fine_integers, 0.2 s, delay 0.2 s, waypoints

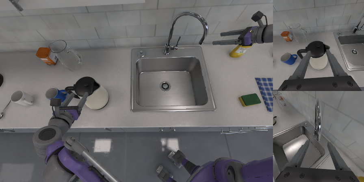R 441 -577 288, 77 2 -64, 2 -100 0, 64. L 718 104 276, 60 -57 -56, -69 -72 0, 54. Camera 368 49 809, 31 -24 -92, -71 -70 -5
44054,-57706,28833,-28311,-267,-13315,6400,71834,10441,27646,23217,-9300,12354,5400

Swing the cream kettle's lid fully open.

44073,-57704,28825,-28314,-264,-13316,6400,75691,6957,24072,23219,-9301,12356,5400
